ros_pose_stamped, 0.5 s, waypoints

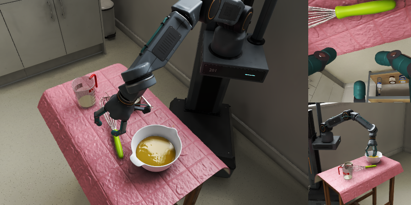R 620 -422 152, -1 -42 -91, 98 -18 7, 56, tips 0 -43 147, 28 16 147, -28 16 147. Camera 1140 -213 829, -69 -8 -72, -15 99 4
pose: {position: {x: 0.6200, y: -0.4216, z: 0.1518}, orientation: {x: 0.756, y: 0.619, z: -0.139, w: 0.161}}
gripper: {position: 0.0556}
thumb: {thumb_x: 0.0000, thumb_y: -0.0432, thumb_z: 0.1466}
index: {index_x: 0.0278, index_y: 0.0163, index_z: 0.1468}
middle: {middle_x: -0.0277, middle_y: 0.0159, middle_z: 0.1467}

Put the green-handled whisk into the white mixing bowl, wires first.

pose: {position: {x: 0.6161, y: -0.4142, z: 0.1335}, orientation: {x: 0.870, y: 0.478, z: -0.079, w: 0.097}}
gripper: {position: 0.0557}
thumb: {thumb_x: 0.0000, thumb_y: -0.0425, thumb_z: 0.1468}
index: {index_x: 0.0279, index_y: 0.0163, index_z: 0.1467}
middle: {middle_x: -0.0278, middle_y: 0.0160, middle_z: 0.1466}
